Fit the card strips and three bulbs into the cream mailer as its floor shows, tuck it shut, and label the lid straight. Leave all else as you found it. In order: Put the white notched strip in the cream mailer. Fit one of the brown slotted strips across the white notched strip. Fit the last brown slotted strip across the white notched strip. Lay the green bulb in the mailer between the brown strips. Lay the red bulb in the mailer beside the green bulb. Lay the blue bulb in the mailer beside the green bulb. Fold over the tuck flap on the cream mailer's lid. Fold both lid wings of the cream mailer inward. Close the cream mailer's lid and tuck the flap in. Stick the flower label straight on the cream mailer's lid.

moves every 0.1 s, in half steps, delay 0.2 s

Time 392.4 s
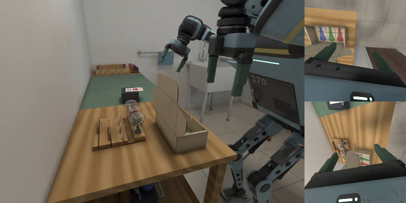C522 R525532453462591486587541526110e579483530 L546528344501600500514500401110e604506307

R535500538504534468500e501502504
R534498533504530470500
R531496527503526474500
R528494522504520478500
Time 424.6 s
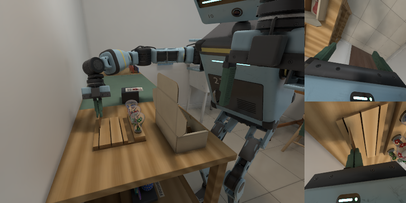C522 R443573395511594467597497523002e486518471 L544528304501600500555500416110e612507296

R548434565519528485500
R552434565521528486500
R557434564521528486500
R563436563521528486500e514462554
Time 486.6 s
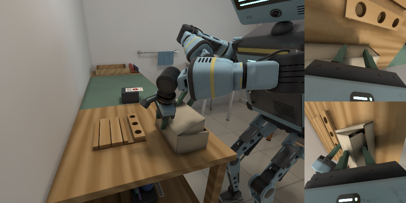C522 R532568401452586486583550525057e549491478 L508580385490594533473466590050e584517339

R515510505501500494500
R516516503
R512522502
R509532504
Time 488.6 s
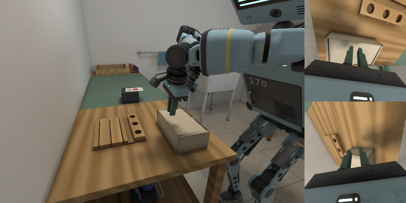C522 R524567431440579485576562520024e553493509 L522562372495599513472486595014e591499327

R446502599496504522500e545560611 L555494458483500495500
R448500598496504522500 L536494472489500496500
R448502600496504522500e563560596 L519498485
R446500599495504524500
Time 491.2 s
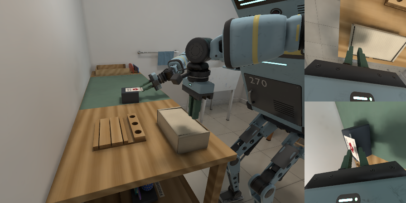C522 R481572489411543486542591506021e578518548 L535560362500600500473500596014e597492319

hold
R500500500500500500497
hold
R500498500500500500497
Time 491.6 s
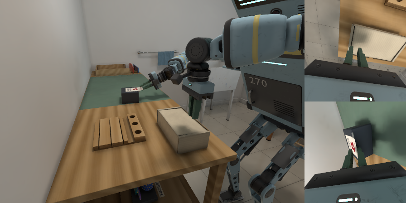C522 R481571489411543486542590507015e578518548 L535560362500600500473500596014e597492319

hold
R500500500500500500497
hold
R502500500
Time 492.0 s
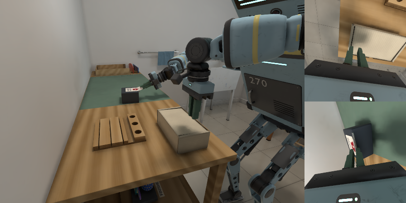C522 R481571489411543486542590507007e578518548 L535560362500600500473500596014e597492319

R506482501
R510458502
R514440503e518482514
R510430502e518480514
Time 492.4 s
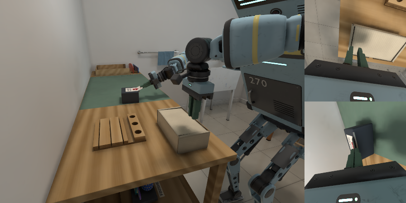C522 R481568489411542486542591506000e579517550 L534560362500600500473500596014e597492319

R508430502502496500500e521486516
R507430497502490498500e524490515
R509430487502478498500e524490515 Le502498500
R512438472502466498500e520494512
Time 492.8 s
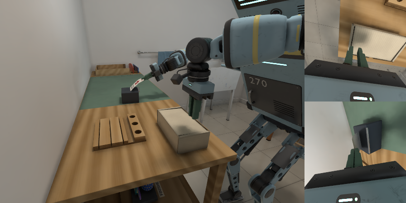C522 R484553489411543484542590508000e584514553 L535560362500600500473500596014e597492319

R521462447502462498500e507498504
R527488424502462498500
R534506411505462497500
R536510409505460497500
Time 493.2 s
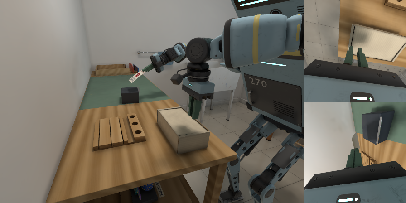C522 R486543483417544467540590518000e587513554 L535560362500600500473500596014e597492319

R536510411505460497500
R536508411503462496500
R536508411502462498500
R538510412504462499500
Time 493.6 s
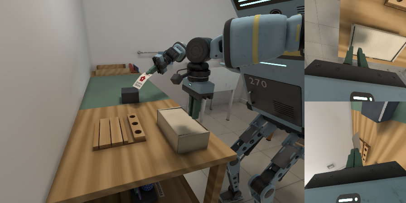C522 R495544461433547443534588533000e580509549 L535560362500600500473500596014e597492319

R540510412505462497500
R540508412503462496500
R540508412502460498500
R539508414504460499500
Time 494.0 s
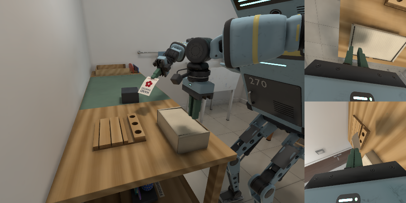C522 R502546444449550430526587543000e574506544 L535560362500600500473500596014e597492319

R539508414505462497500
R541508414503462496500
R541508416503462496500e456518444
R541508416502460498500e456520436 Le500498500
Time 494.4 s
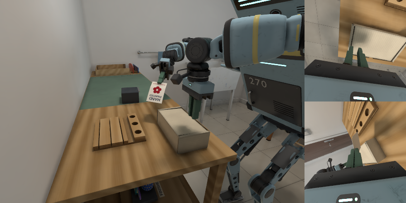C522 R511548423475553419512585552000e562508531 L535560362500600500473500596014e597492319

R539506416502460498500e458522433
R539510418505462497500
R540508420505464497500
R538504424502466498500e470518423
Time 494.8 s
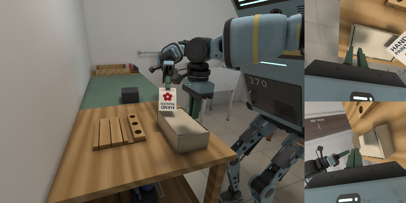C522 R519549405500555417498583555000e552513516 L535560362500600500473500596014e597493319

R530506443502472498500e480512437
R520504461500480500500e485508450
R510504482500492500500e494506478
hold
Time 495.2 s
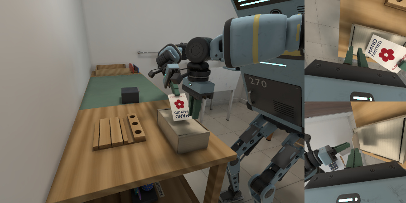C522 R526550392519557420487582556000e548515504 L535560362500600500473500596014e597492319

R500498500500500500500
hold
hold
hold
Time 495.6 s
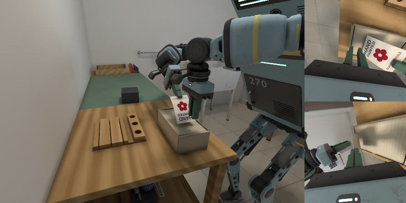C522 R527551389522557421485582555000e547516502 L535560362500600500473500596014e597492319

R502516502
R502530502
R501534506
R498530512 L500504502
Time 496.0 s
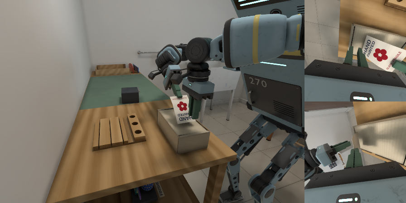C522 R527553389522557421485582555000e547518502 L535560362500600500473500596014e597492319

R495532517 L495514517
R494536521e504514513 L491526533
R494538521 L486538548500498500500
R495538517 L486546552
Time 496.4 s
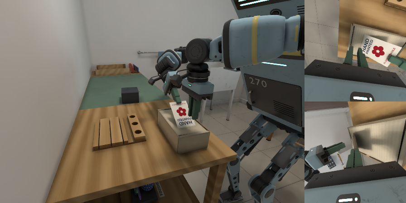C522 R527559391522557421485582555000e548521503 L534561364500600500473500596014e596493320

R496538511 L488542538
R498534508 L494534521
R499520504 L498528512
L499526506
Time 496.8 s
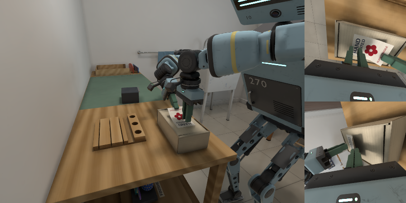C522 R526567395522557421485582555000e548525506 L531570373500600500472500596014e591498327

R500502500 L500516502
R500498500502498498513
hold
hold
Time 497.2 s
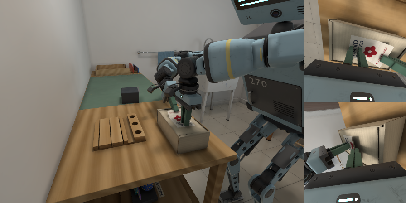C522 R526569396522557421484582555001e549527506 L531574375499600500472500596014e590500329

hold
R499496504
R495488513
R491480525500500500540e506484522
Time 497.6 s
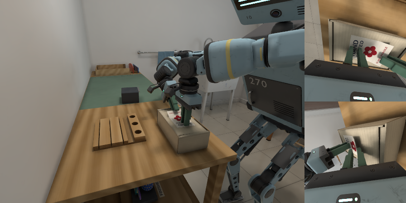C522 R526569396523557421484582555014e549526506 L531574375499600500472500596014e590500329

R487472536500502500540e507486526
R485464544500500500538e512500533
R482454558e516496542
R479446567e517480546
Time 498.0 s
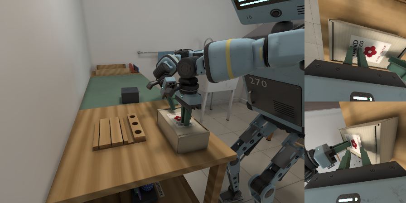C522 R525565401522557421484582555036e550524509 L531574375499600500472500596014e590500329

R478438571
R479444565
R482456549
R489472533
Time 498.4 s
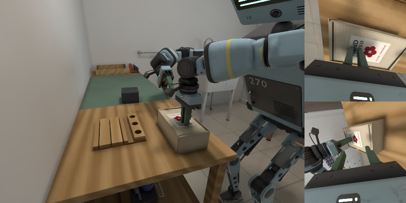C522 R520552416523557421484582555060e554521521 L531574375499600500472500596014e590500329

R495488515
hold
hold
hold
